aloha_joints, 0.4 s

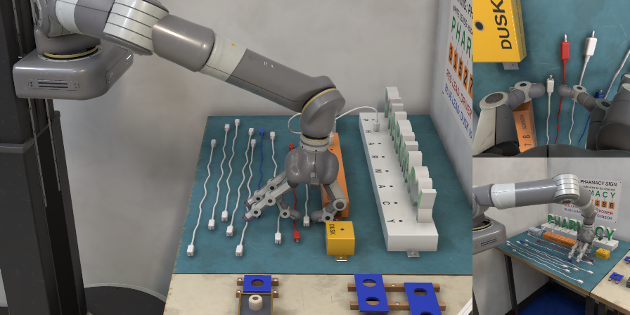R joints 52 80 59 85 128 -77 41, 627 -165 811, -9 -1 -100, -99 -10 9, 21, tips 0 -23 158, 30 125 157, 0 21 160, -30 125 157. Torso joints 838. Base. Camera 768 -1593 1660, -18 88 -44, 98 18 -3
[0.909, 1.391, 1.024, 1.487, 2.240, -1.339, 0.720, 0.13, 0.000, -0.023, 0.158, 0.030, 0.125, 0.157, 0.000, 0.021, 0.160, -0.030, 0.125, 0.157, 0.838, 0.000, 0.000, 0.000]

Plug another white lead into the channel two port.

[0.906, 1.401, 1.016, 1.485, 2.225, -1.326, 0.718, 0.14, 0.000, -0.023, 0.158, 0.030, 0.124, 0.158, 0.000, 0.021, 0.160, -0.030, 0.125, 0.157, 0.838, 0.000, 0.000, 0.000]
